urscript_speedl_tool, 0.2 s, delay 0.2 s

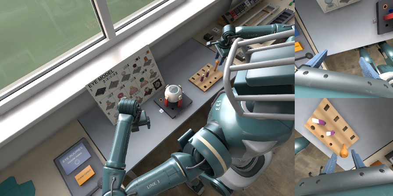R 369 854 770, 0 100 0, -18 0 98, 46. L -116 756 299, 0 100 0, 98 0 19, 100. Base. Camera 970, -8 85 52, 100 9 0

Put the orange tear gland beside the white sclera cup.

speedl(in_tool([-0.001, 0.000, 0.002, 0.00, 0.00, 0.00]), a=5) # right
rq_move(149) # right
speedl(in_tool([0.000, 0.000, 0.000, 0.00, 0.00, 0.00]), a=5) # left
rq_move(23) # left
set_base([0.000, 0.000, 0.00])
